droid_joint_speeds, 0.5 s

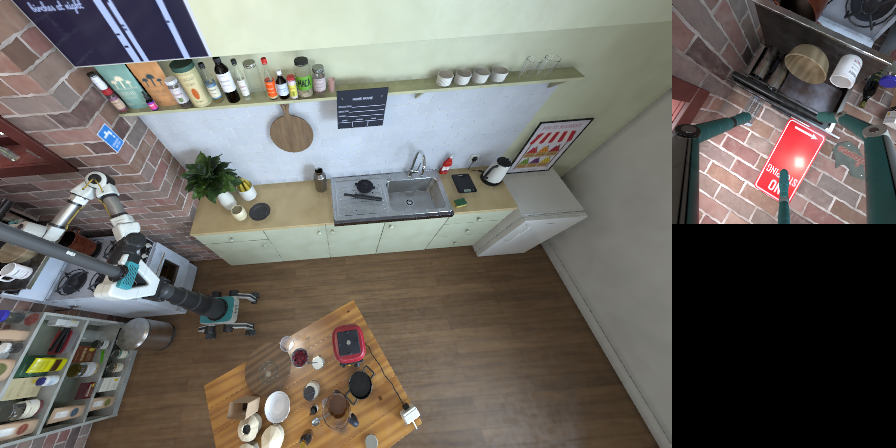R joints -31 124 47 133 41 -70 7, 644 -259 693, 95 -17 -26, 18 98 0, 113, tips 0 -63 199, 54 31 199, -55 31 200. Torso joints 532. Base. Camera -1150 426 1698, 0 -50 -87, -100 7 -4

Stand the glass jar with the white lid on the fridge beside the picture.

[0.00, 0.00, 0.00, 0.00, 0.00, 0.00, 0.00, 0.35, 0.000, 0.000, 0.000, 0.000, 0.000, 0.000, 0.000, 0.000, 0.000, 0.000, 0.149, 0.024, -0.004]
